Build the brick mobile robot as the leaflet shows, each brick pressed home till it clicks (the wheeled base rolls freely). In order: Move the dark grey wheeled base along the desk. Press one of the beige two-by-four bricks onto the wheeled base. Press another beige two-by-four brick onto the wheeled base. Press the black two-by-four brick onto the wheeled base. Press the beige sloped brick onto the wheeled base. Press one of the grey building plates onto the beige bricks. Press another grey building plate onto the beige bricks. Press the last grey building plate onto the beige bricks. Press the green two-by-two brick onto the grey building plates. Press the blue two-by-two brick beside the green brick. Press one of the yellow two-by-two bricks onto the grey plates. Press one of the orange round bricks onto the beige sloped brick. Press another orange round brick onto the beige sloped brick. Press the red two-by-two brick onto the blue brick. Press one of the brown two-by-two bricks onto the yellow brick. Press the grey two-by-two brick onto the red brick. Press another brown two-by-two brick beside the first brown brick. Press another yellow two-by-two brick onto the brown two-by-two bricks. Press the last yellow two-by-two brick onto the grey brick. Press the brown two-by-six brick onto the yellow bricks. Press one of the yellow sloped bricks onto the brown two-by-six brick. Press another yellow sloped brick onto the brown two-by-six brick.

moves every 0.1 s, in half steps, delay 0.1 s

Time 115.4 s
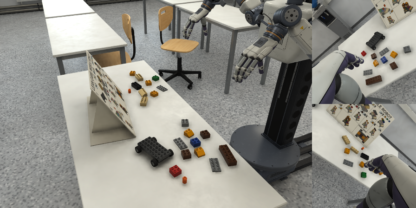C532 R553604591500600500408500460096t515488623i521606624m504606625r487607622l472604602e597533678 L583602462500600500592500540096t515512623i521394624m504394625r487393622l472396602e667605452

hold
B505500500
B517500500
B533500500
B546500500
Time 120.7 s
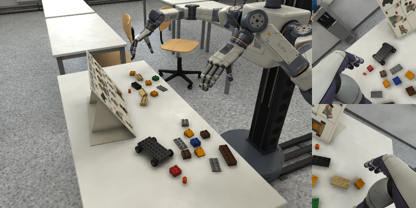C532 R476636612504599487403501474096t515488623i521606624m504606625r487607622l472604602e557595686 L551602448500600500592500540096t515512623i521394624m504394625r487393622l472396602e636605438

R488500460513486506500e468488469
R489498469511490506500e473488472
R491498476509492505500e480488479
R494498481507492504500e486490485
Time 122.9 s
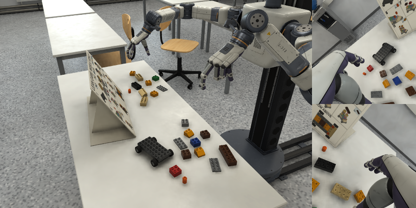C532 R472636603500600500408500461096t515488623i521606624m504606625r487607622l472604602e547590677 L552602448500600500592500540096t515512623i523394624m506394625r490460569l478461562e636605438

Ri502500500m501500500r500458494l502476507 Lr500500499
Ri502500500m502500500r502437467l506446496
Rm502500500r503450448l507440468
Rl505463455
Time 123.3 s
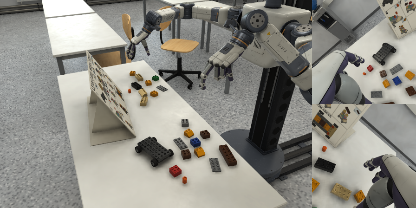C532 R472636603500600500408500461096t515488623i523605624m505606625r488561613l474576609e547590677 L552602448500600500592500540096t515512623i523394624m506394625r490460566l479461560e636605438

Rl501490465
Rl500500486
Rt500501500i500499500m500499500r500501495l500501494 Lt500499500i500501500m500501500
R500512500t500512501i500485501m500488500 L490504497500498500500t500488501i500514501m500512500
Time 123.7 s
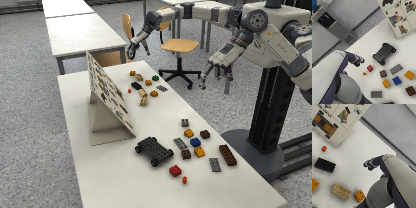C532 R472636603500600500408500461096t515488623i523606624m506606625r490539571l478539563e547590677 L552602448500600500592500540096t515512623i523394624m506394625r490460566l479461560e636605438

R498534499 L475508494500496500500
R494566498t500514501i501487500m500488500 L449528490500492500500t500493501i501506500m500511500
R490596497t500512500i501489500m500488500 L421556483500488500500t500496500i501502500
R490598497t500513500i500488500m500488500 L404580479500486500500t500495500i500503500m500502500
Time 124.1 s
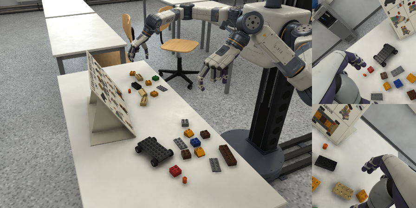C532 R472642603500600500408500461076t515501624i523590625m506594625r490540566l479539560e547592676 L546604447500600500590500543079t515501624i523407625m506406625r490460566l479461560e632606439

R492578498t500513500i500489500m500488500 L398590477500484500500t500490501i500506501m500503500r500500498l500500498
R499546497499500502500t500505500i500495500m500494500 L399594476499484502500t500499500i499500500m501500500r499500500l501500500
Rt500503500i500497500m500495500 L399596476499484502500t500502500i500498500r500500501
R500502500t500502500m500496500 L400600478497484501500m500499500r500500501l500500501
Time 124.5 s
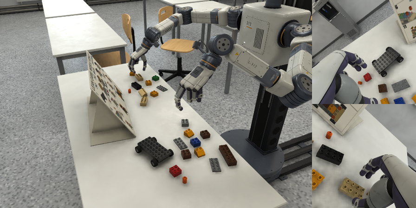C532 R470659602500600500408500461048t515515625i524577625m506580625r490540566l479539560e546598674 L525622443501600501585499552069t515494625i524411626m506409625r490460565l479461559e620611446

Rt500501500i500498500m500498500 L402600479497484501500
Rt500510499i499494500m500495499r500500498l500500498 L408598479499486502500
Rt500504500i500498500m500498500r500500499l501500500 L418592482499488502500
Rt499500500i500502500m501500500r500500501 L437578486497490501500
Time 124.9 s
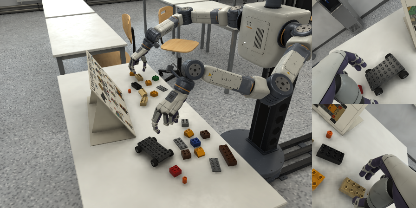C532 R470659602500600500408500461042t515518624i524574625m506576625r490540566l478539559e546598674 L505643438501600501579499561074t515498625i524408626m506408625r490460566l478461560e605615457

Rt500496500m500502500r500500501l500500501 L459558491497492501500
Ri500502500m500501500 L479536493
hold
hold
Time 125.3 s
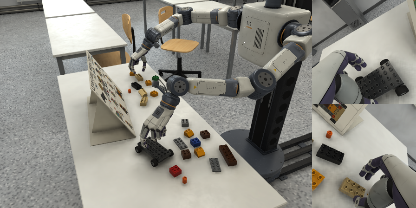C532 R470659602500600500408500461043t515518624i524576625m506576625r490540566l479539560e546598674 L495655436501600500576499565074t515498625i524408626m506408625r490460566l478461560e596614466

L500500500499500502500
hold
L498506499
L498516499
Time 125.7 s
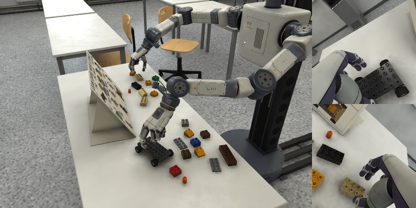C532 R470659602500600500408500461043t515517624i524576625m506576625r490540566l479539560e546598674 L495656436500600500576500565074t515498625i524408626m506408625r490460566l478461560e596615466

L498528499
L498536499
L500534500
L499526502m500501500
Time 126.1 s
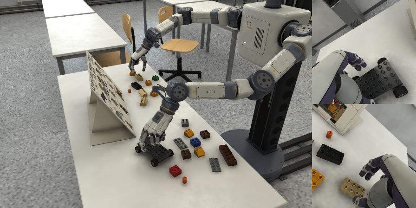C532 R470659602500600500408500461043t515517624i524576625m506576625r490540566l479539560e546598674 L495661436500600500576500565074t515498625i524408626m506408625r490460566l478461560e595616467

L500516500t500496500i500504500m500505500
L500510500
Li500504500m500505500
L500502500t500496500i500504500m500505500
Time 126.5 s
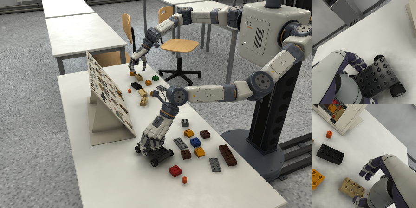C532 R470659602500600500408500461043t515517624i524576625m506576625r490540566l479539560e546598674 L495665436500600500576500565068t515495625i524411626m506412625r490460566l478461560e595618468

Li500504500m500505500
Lt500497500i500504500m500505500
L500488500t500501500i500504500m500499500
L500472500i500499500m500501500
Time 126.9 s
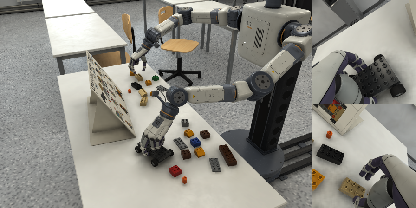C532 R470659602500600500408500461043t515517624i524576625m506576625r490540566l479539560e546598674 L495665436500600500576500565061t515492625i524416626m506416626r490460566l478461560e595618468

L505462516t500491500i500502500m500504499r500500499l501500499e512492483
L512460542500504500500t501482499i499506500m500509499r500500497l501500497
L519466578500510500500t501477497i499511499m500511498
L526472609500514500500t501480496i499513498m500512498r500500497l501500497
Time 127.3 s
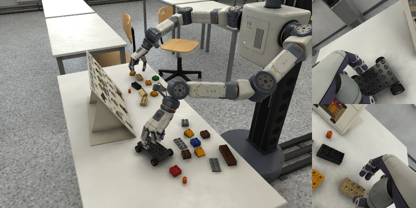C532 R470659602500600500408500461043t515517624i524576625m506576625r490540566l479539560e546598674 L496659440500600500577500564050t515485625i523419626m506421625r490460565l479461558e598617465

L524482600500512500500t499500501i501505500m500503501r500500502l500500502
L513492550t499504502i501503501m500502502
Lt499504502i501502501m500502501
Lt500498500i500504500m500504500l500500501
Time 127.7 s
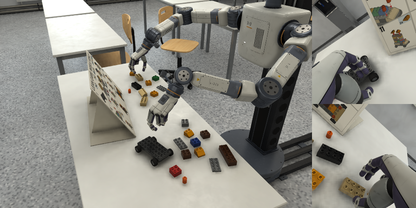C532 R470659602500600500408500461043t515517624i524576625m506576625r490540566l479539560e546598674 L500654457499600499581501558030t515474624i524428625m506429625r490460565l479461558e602622463

L500500500t500496500i500505500m500505500
Lt500496500i500505500m500504500
Lt500497500i500505500m500505500
Lt500497500i500505500m500505500
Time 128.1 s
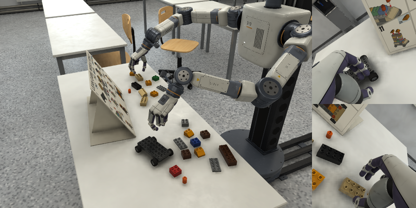C532 R470659602500600500408500461043t515517624i524576625m506576625r490540566l479539560e546598674 L500654457499600500581501558022t515471624i524434625m506434625r490460566l479461559e602622463

Lt500497500i500505500m500505500
Lt500497500i500505500m500505500
Lt500496500i500505500m500505500
Lt500496500i500506500m500505500
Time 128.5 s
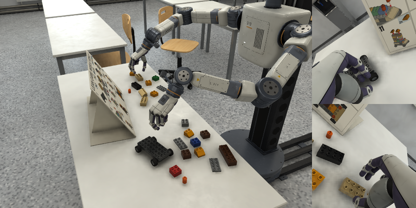C532 R470659602500600500408500461043t515517624i524576625m506576625r490540566l479539560e546598674 L500654457500600500581501558012t515468624i524440626m506441625r490460566l479461559e602622463

Lt500496500i500506500m500505500
Lt499496500i500506500m500505500
L499496497t499508500i500492500m500489500
L498488493t500521500i500479500m500476500
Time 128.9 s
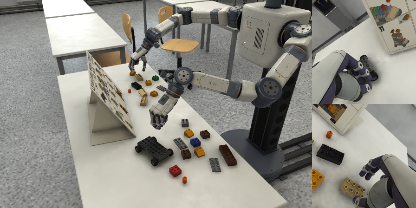C532 R470659602500600500408500461043t515517624i524576625m506576625r490540566l479539560e546598674 L500654457500600500581501558001t515463624i524447626m506447625r490460566l479461559e602622463

R500498500 L495480477500498500500t500532500i501464500m500470500
L488482448500494500500t500527500i500472500m500473500
R500498500 L482490425500490500500i499482499
R500498500 L480504420500490500500i499493499
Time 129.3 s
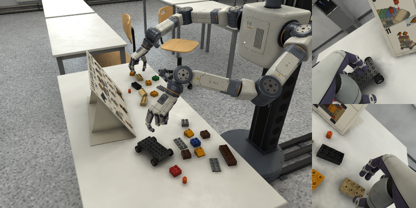C532 R470659602500600500408500461043t515517624i524576625m506576625r490540566l479539560e546598674 L499651452500600500580500560061t515492625i525415627m506416626r490460566l479461559e601619463

L481518429500492500500
L486526451500494500500
L493524475
L497516489
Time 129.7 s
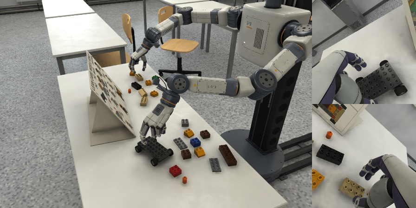C532 R470659602500600500408500461043t515517624i524576625m506576625r490540566l479539560e546598675 L495654437500600500576499565075t515498624i524408626m506409625r490460566l479461559e596614465

hold
hold
hold
L499510502
L499520504
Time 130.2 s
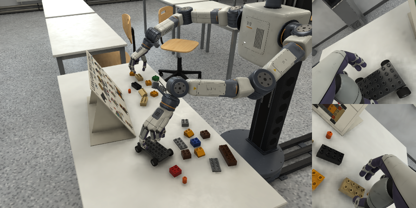C532 R470659602500600500408500461043t515517624i524576625m506576625r490540566l479539560e546598675 L495656436500600500576500565075t515498624i524408626m506409625r490460566l479461559e596615466

L498532506500498500500
L498536506
L499532502
L500522500t500496500i500504500m500505500
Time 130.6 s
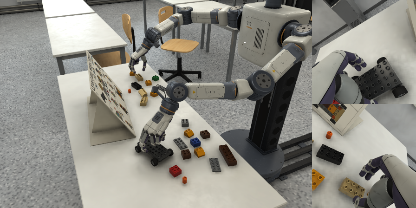C532 R470659602500600500408500461043t515517624i524576625m506576625r490540566l479539560e546598675 L495662437500600500575500566075t515498624i524408626m506409625r490460566l479461559e595617467

R500500500 L500514500
Lt500495500i500504500m500505500
L500504500t500496500i500504500m500505500
Lt500496500i500504500m500505500
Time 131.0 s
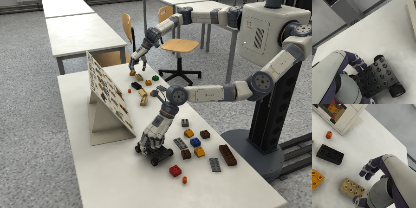C532 R470659602500600500408500461043t515517624i524576625m506576625r490540566l479539560e546598675 L495665437500600500575500566067t515495624i524412626m506413626r490460566l479461559e595618468

Lt500496500i500504500m500501500
L502496501t500501500i500505500
L502482501t500499500i500500499m500501500
L501468503t501491500i500503500m500505499r500500499l500500499
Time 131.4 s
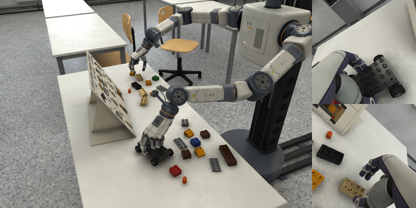C532 R470659602500600500408500461043t515517624i524576625m506576625r490540566l479539560e546598675 L495665437500600500575500566062t515492624i524416626m506415626r490460566l479461559e595618468

R500500500 L505460525500504500500t501481499i499506500m500509499r500500497l500500497
L514462553500508500500t501477498i499510500m500511498l501500497
L524466590500510500500m500511498r500500497e530520478
L529470617500514500500t501478497i499512499m500513498r500500497l501499498
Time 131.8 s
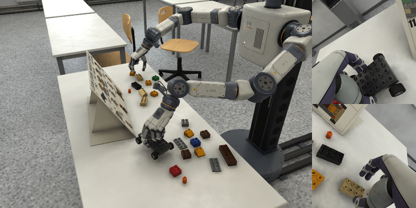C532 R470659602500600500408500461043t515517624i524576625m506576625r490540566l479539560e546598675 L496658442500600500577500564059t515490625i523416625m506416625r490460563l479461557e598619465

L534480635501516498500l501499498
L535484638503516499500r500500497l500500498
L535490639503518499500r500500497l500500498
L535496639501518498500
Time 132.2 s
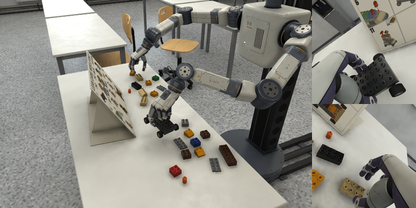C532 R470659602500600500408500461043t515517624i524576625m506576625r490540566l479539560e546598675 L503653469499600500583501555058t515490625i523417625m506417626r490460560l479460554e603625464

L534502641501518498500i500511499r500499498l500499498e493522523
L532510636501516498500e489520528
L530526623501514498500
L524538600503512499500m500512497r499499499l500499499
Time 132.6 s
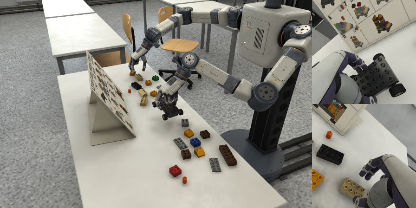C532 R470659602500600500408500461043t515517624i524576625m506576625r490540566l479539560e546598675 L511653497500600500590501544058t515490625i524417625m506417626r490460558l479459552e602630468

L516544562503508499500
L507542525500504500500
L502528507i499510499m499511498r500498499
hold
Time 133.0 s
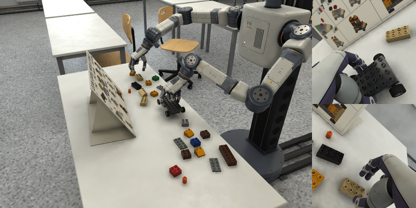C532 R470659602500600500408500461043t515517624i524576625m506576625r490540566l479539560e546598674 L515662512500600500592500539058t515490625i524417625m507417625r490459557l478458551e603636474

hold
hold
R500510500 L500504500
R499522502 L500508500
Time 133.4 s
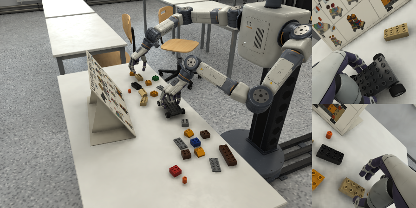C532 R470659602500600500408500461043t515517624i524576625m506576625r490540566l479539560e546598675 L515663512500600500592500539058t515490625i524417625m506417625r490457556l478458551e603637474

R499534502 L500512500
R498538499500498500500 L500510500t500483498i499508499m500508498
R500536500 Lt500494500i500503500m500503500
R499526502500500500500t500505500i500495500m500495500 Lt500501500i500499500m500499500
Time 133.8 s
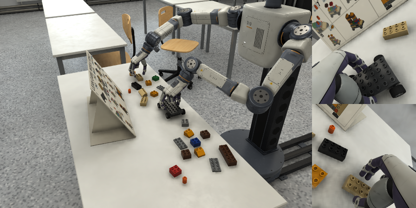C532 R470666602500600500408500460043t515517624i524576625m506576625r490540566l479539560e546600674 L515665512500600500592500539059t515491625i524417625m506417625r490457556l478458551e603637474

R500514500 Lt500503500i500497500m500497500
R500506500t500505500i500495500m500495500 L500496500t500504500i500495500m500495500
Rt500504500i500495500m500495500 L500482500t500507500i500491500m500491500r500501502l501502502
R500502500t500503500i500495500m500495500 L501468498t500505500i500494500m500494500r500502506l501502506
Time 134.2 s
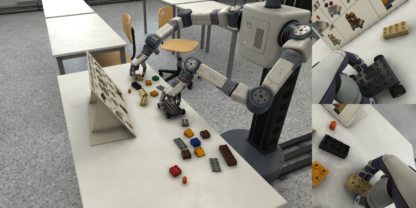C532 R470669602500600500408500460033t515523624i524570625m506570625r490540566l479539560e545601673 L515665512500600500592500539067t515495625i524413625m506413625r490457556l478458551e603637474

Rt500503500i500495500m500495500 L504464487500496500500t500502500r500501504l500501504
R500496500t500501500i500499500m500499500 L512468470500488500500l500501503
R500482500t501513497i499494498m500495498r500500498l500500499 L524476438500478500500r500500502l500500502e519490468
R501466496t502526492i499489496m500489495r500500497l501500497 L538484409500466500500e535492457
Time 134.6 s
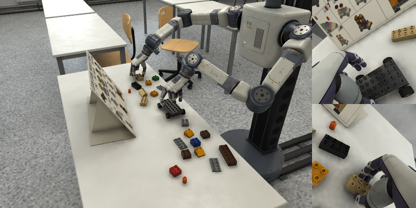C532 R470668602500600500408500460029t515523624i524567626m506567626r490540566l479539560e545601673 L516658508500600500590500544075t515498625i524408625m506408625r490459561l478461556e603635472

R514458475t503534487i498484494m499485493r500500497 L547490387500458500500r500500502l500500502e545496453
R529460450t503532488r500500497l501501497 L550496379501456498500r500500502l500500502e550498455
R547464419t504532488i498483495m499484494r500500497 L550498378501454498500r500500502e552498458
R560464393r500500497l500500498 L551500376500454500500r500500502e550496462
